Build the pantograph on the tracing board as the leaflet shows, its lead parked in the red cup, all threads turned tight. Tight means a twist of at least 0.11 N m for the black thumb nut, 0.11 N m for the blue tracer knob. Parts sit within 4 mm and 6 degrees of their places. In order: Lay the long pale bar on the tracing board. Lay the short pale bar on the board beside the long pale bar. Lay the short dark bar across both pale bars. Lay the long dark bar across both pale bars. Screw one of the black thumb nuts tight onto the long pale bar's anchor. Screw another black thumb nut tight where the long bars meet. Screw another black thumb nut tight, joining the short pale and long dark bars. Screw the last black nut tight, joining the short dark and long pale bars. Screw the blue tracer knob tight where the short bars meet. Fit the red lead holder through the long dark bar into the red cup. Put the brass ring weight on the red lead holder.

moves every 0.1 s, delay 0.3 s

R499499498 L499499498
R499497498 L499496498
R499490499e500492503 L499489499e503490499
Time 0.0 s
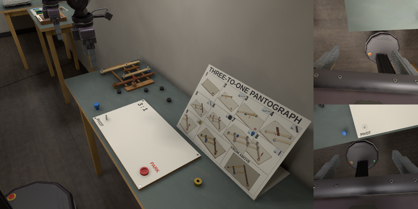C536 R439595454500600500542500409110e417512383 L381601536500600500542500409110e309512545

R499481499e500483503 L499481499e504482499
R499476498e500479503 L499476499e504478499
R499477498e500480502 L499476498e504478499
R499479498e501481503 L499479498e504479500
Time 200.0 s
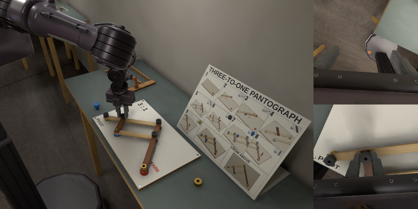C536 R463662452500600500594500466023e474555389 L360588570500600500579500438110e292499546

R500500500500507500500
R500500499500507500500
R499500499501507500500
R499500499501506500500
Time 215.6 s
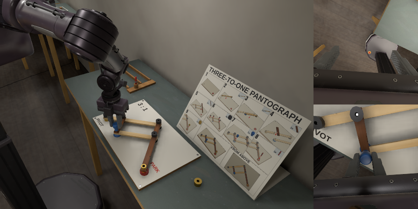C536 R458658433500600500587500450024e466543373 L360588570500600500579500438110e292499546

R499500500500548500510
R499499500500530500509
R499499500500511500500
hold
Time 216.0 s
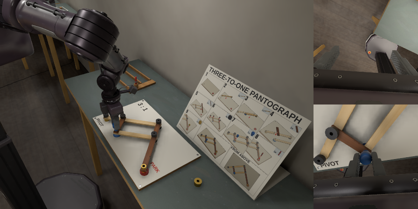C536 R458658433500600500528500404024e466543374 L360588570500600500579500438110e292499546

R499500499
hold
R499499499500496500500
R499499499500477500500
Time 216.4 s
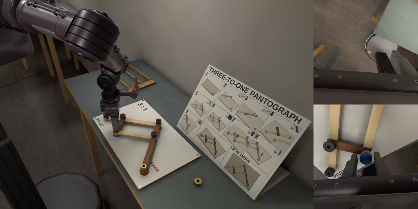C536 R458658433500600500510500401033e466543374 L360588570500600500579500438110e292499546

R499499499500457500500
R499499500500448500500
R499499500500446500500
R499500499500446500500e500502500
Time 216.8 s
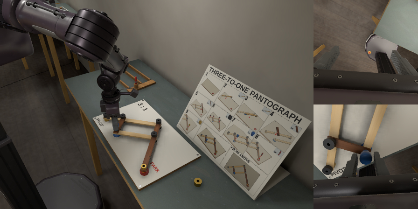C536 R458658433500600500533500406033e466543374 L360588570500600500579500438110e292499546

R499500499500446500500
R500499500500446500500
R499499500500446500500
R499499499500446500500
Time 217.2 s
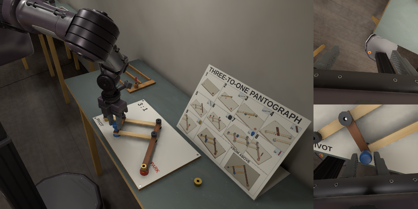C536 R458658433500600500595500469033e466543373 L360588570500600500579500438110e292500546

R499499499501446500500
R499499500501447500500
R499499500500447499500
R499499500500446499500
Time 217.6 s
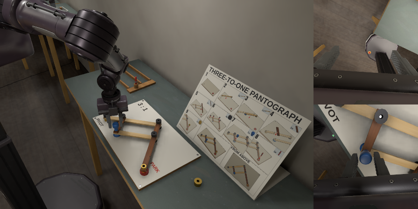C536 R458658433500600500588500548033e466543373 L360588570500600500579500438110e292500546

R499499499500446500500
R499500499500446500500
R499500499500446500500
R499499500500446500500
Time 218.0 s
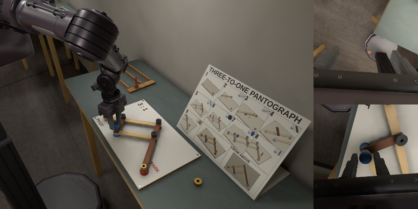C536 R458658433500600500535500594033e466542373 L360588570500600500579500438110e292500546

R499499500500446500500e501501501
R499499499500446500500
R499499499500446500500
R499499499500446500500
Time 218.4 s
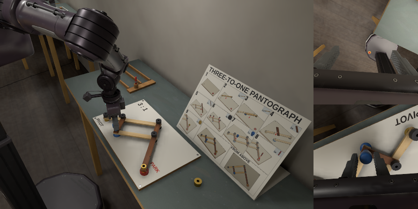C536 R458658433500600500446500584033e466542374 L360588570500600500579500438110e292500546

R499499500500446500500
R500499500500446500500e501501501
R500500499500447500500
R499500499500447500500
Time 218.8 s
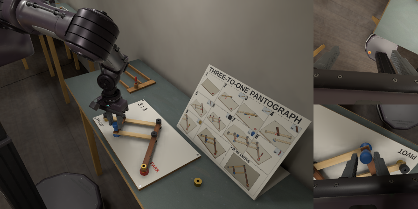C536 R458658433500600500404500529033e466542374 L360588570500600500579500438110e292500546

R499499499500450500500e499503498 Le502500502
R499499500500468500500
hold
hold
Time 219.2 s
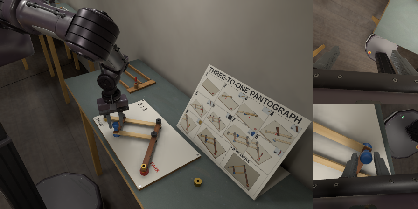C536 R458658432500600499415499447033e466543374 L360588570500600500579500438110e292500546

R499500498500500500487
R499499499
hold
hold
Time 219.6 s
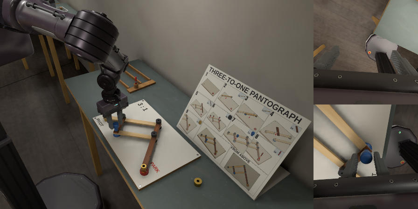C536 R458658433500600499424500435033e466543373 L360588570500600500579500438110e292500546

R499500500500504500500
R499500500500523500500
R499499499500543500495
R499500499500552500500
